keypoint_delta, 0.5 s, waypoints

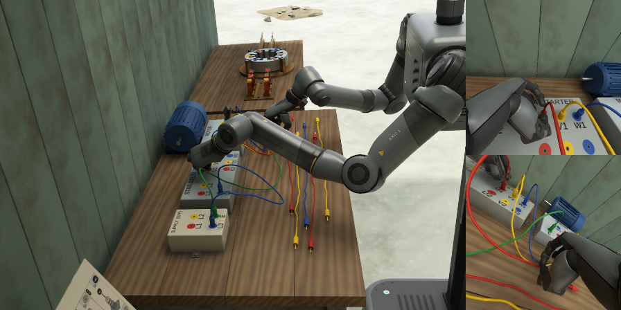R 71 755 1534, -3 100 0, -96 -3 28, 0, tips 18 39 109, 24 51 110, 6 45 64, -14 43 56. L -151 733 1354, 4 77 64, 99 -14 10, 5, tips 17 -31 108, 25 -62 109, 6 -44 75, -13 -40 66. Base. Camera 814, -5 47 88, 100 10 0

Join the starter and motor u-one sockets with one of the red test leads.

R496540463499499500499499500t501509495i499491494m500500500r500500500 L500500500504499500496501500t500500500i500500500m500500500r500500500 B500500500
